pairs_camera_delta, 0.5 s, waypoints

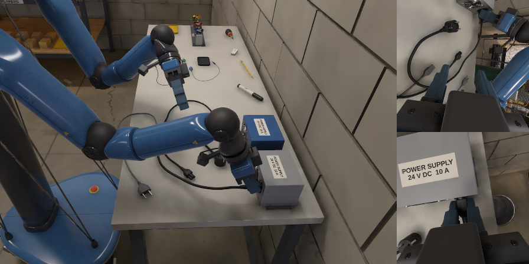R 143 137 764, 41 69 60, 7 64 -77, 19. L -47 -87 875, 29 94 -16, -6 -15 -99, 50. Camera 646, 4 -77 -64

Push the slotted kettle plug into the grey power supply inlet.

R: position x=-4 y=+0 z=+0 rotation rx=+0.0 ry=+0.2 rz=-0.2 grip=-19 | L: position x=+1 y=+1 z=+1 rotation rx=+0.0 ry=-0.1 rz=+0.1
